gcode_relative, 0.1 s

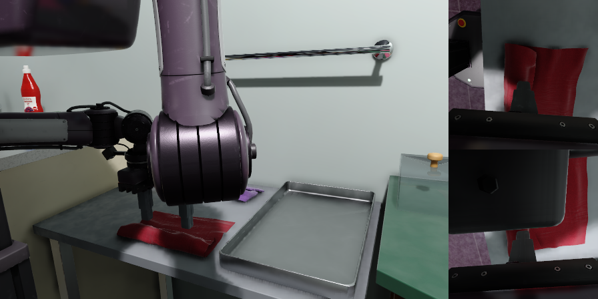R 299 -50 774, 0 1 -100, 100 0 0, 0. L 300 61 773, 0 0 -100, 100 -1 0, 0. Base. Camera -257 -432 1104, 86 44 -25, 44 -90 -4

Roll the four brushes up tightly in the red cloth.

T1 G91 G1 X-1.0 Y-0.3 Z-2.0 A0.0 B0.0 C0.0 S0.4
T2 G91 G1 X-0.9 Y-0.3 Z-2.2 A0.0 B0.0 C0.0 S0.5
